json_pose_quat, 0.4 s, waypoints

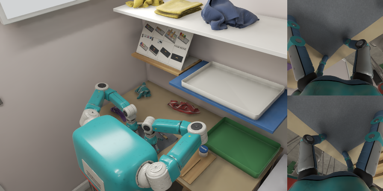R 291 29 12, -1 0 -100, 0 -100 0, 60, tips 0 -36 123, 96 0 109, 0 38 123, -96 0 109. L 293 204 13, 0 0 -100, 0 -100 0, 58, tips 0 34 123, 96 0 109, 0 -37 123, -96 0 109. Base. Camera -340 -722 1153, 51 62 -59, 73 -68 -8
{"right": {"position": [0.291, 0.029, 0.012], "rotation": [0.002, 1.000, 0.001, -0.003], "gripper": 0.060, "thumb": [0.000, -0.036, 0.123], "index": [0.096, 0.000, 0.109], "middle": [0.000, 0.038, 0.123], "ring": [-0.096, 0.000, 0.109]}, "left": {"position": [0.293, 0.204, 0.013], "rotation": [0.002, -1.000, -0.001, 0.001], "gripper": 0.058, "thumb": [0.000, 0.034, 0.123], "index": [0.096, 0.000, 0.109], "middle": [0.000, -0.037, 0.123], "ring": [-0.096, 0.000, 0.109]}, "base": [0.000, 0.000, 0.000]}

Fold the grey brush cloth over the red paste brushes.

{"right": {"position": [0.291, 0.032, 0.008], "rotation": [0.002, 1.000, 0.001, -0.005], "gripper": 0.018, "thumb": [0.000, -0.017, 0.117], "index": [0.091, 0.000, 0.113], "middle": [0.000, 0.011, 0.115], "ring": [-0.091, 0.000, 0.113]}, "left": {"position": [0.294, 0.201, 0.009], "rotation": [0.000, -1.000, -0.001, 0.003], "gripper": 0.043, "thumb": [0.000, 0.029, 0.123], "index": [0.097, 0.000, 0.108]}}
